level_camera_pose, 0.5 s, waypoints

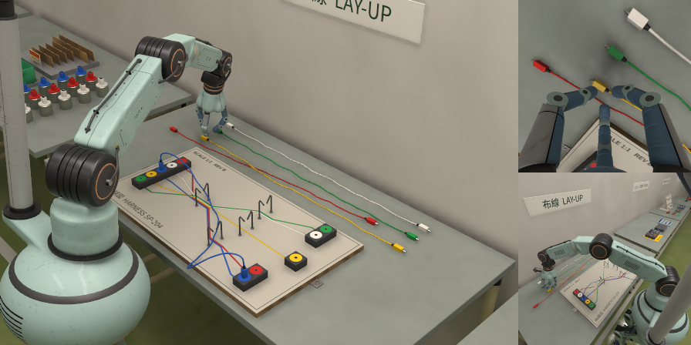R -170 1012 1910, -15 98 15, 70 21 -69, 26, tips 0 -21 147, 18 10 146, -18 10 146. Base. Camera 1044, 0 52 85, 100 1 0
R458753727485598515570521431026t500500500i500500500m500500500 B500500500

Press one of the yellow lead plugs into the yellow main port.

R455760729485598515570521432026i499499500m500499500
